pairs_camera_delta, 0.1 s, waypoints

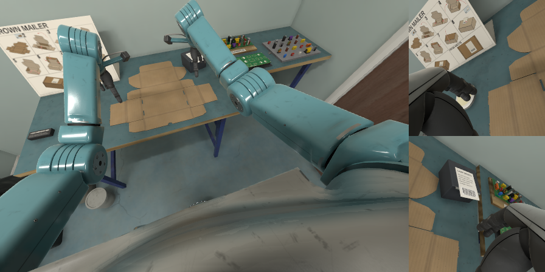R -21 -311 613, 7 57 82, 21 -81 55, 96, tips 15 -12 123, 21 106 124, 4 106 125. L -360 -167 530, -1 59 81, 74 55 -39, 96, tips 15 12 123, 21 -106 124, 4 -106 125. Base. Camera 1321, 0 -50 -86

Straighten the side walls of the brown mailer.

R: position x=+0 y=+16 z=+27 rotation rx=+0.4 ry=+0.1 rz=-0.1 thumb thumb_x=+0 thumb_y=+0 thumb_z=+0 | L: position x=+0 y=+16 z=+26 | base forward=-1 left=+0 turn_left=+0.0
